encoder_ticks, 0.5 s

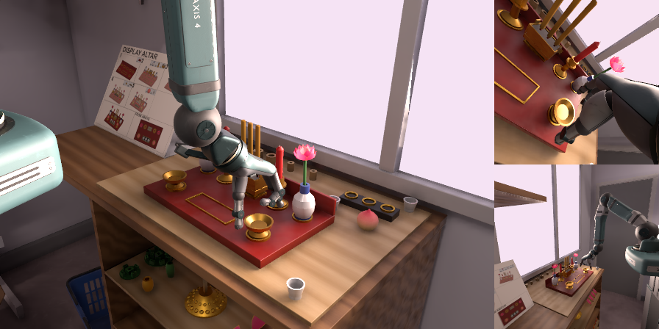R joints 33 46 132 -38 -14, 435 -240 84, -2 -17 -99, 93 -37 4, 67, tips 15 -7 124, 18 101 125, 5 50 96. Torso joints 828. Base. Camera -196 -553 509, 80 43 -42, 48 -88 1
2428,2574,3545,1614,1884,67,15,-7,124,18,101,125,5,50,96,828,0,0,2048

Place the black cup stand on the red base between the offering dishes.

2429,2574,3545,1614,1884,70,15,-9,123,15,103,124,6,43,74,828,0,0,2048
